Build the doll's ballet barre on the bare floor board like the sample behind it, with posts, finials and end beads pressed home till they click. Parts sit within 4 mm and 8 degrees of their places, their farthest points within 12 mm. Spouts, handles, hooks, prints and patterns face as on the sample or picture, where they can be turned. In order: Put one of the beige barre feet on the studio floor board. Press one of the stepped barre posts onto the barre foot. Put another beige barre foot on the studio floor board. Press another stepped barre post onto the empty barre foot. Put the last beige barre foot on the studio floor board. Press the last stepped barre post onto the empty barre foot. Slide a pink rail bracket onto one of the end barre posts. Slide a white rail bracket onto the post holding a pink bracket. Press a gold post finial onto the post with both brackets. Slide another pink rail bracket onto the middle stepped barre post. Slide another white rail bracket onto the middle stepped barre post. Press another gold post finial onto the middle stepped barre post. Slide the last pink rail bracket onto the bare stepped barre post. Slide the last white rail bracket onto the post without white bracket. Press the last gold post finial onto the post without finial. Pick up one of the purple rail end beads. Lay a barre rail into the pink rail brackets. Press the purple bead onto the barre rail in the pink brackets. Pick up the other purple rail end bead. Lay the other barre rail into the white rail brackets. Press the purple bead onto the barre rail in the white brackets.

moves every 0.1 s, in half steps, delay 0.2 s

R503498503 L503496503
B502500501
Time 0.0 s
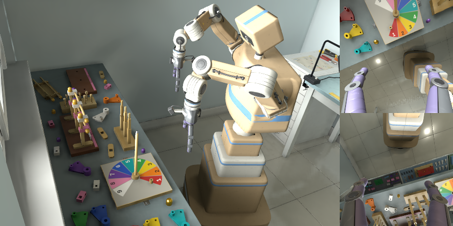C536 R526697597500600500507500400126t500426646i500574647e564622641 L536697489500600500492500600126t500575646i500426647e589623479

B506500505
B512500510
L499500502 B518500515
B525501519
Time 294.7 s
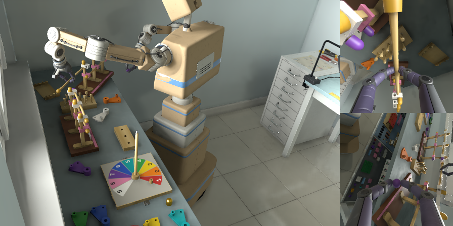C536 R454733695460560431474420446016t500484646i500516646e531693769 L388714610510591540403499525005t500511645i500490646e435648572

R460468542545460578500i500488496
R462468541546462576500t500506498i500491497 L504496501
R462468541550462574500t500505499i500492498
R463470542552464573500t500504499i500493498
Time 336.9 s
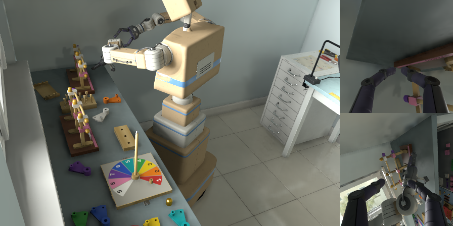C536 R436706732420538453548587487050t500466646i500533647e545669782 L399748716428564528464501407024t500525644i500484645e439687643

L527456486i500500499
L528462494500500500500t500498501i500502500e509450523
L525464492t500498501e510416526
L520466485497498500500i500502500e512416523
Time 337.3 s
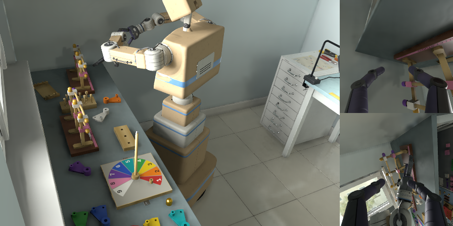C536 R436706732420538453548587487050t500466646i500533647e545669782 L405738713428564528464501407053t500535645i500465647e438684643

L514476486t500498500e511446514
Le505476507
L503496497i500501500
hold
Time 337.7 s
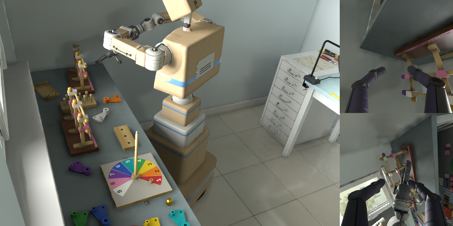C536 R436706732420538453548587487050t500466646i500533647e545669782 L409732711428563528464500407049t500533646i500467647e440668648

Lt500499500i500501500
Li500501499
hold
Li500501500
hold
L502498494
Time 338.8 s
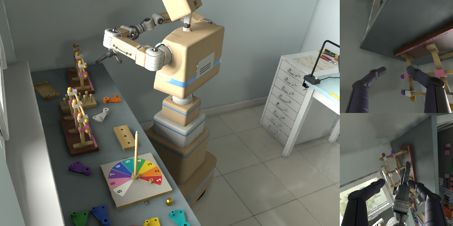C536 R436706732420538453548587487050t500466646i500533647e545669782 L409732711428564527465500407046t500531646i500469647e440668648

hold
hold
hold
hold
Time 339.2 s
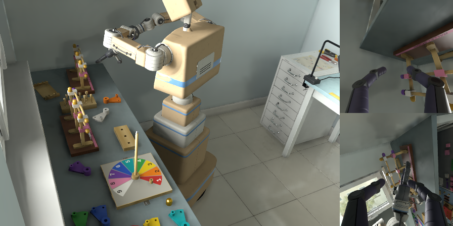C536 R436706732420538453548587487050t500466646i500533647e545669782 L409732711428564527465500406046t500531646i500469647e440668648

hold
hold
hold
hold
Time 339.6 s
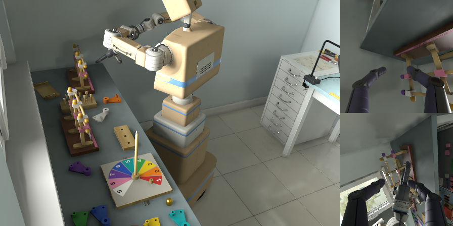C536 R436706732420538453548587487050t500466646i500533647e545669782 L409732711428564527465500406046t500531646i500469647e440668648

done
